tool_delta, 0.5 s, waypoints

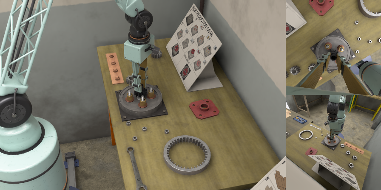R -24 1027 1269, 0 100 0, -51 0 -86, 27. Camera 1938, -1 65 76, 100 1 0

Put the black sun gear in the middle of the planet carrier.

R500500512500500500495
